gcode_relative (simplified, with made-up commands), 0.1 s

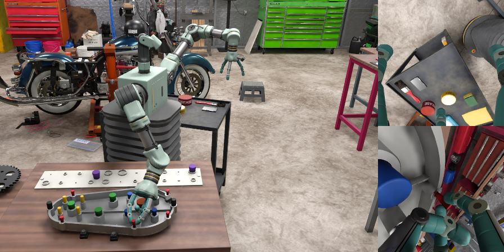R 342 -752 1063, -5 -79 -62, -6 -61 79, 21, tips 0 28 101, 12 6 148, -12 6 149. L 413 435 1300, 0 0 -100, 0 -100 0, 142, tips 0 82 147, 71 -41 147, -71 -41 147. Base. Camera 840 -1623 1909, -29 86 -42, 94 33 1

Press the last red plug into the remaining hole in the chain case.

T1 G91 G1 X0.1 Y0.1 Z-1.7 A0.0 B0.0 C0.0 S18.3
